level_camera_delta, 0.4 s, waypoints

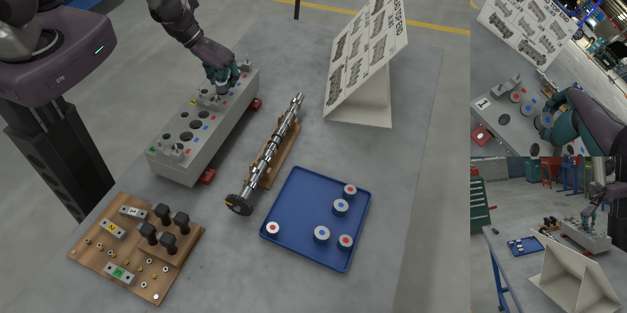R -65 574 755, 0 100 0, 97 0 -26, 27, tips 15 24 124, 24 65 125, 6 66 126, -11 43 56, -22 42 50. Base. Camera 1568, -4 76 65, 100 5 0

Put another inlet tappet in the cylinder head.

R500509500500500500485t500511498i499495499m500494498r500500500l501499501 B500500500
